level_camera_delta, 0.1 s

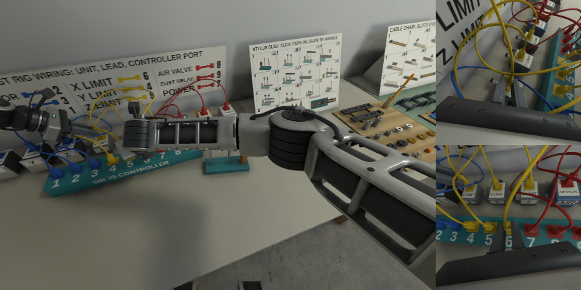R -232 409 361, -37 76 53, 82 0 57, 13. L -424 414 435, 59 69 41, 57 0 -82, 13. Base. Head 0 48. Camera 492, 0 74 67, 100 0 0

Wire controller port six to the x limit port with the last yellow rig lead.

R500505500500500500487 L500506499500500499487 B500500500
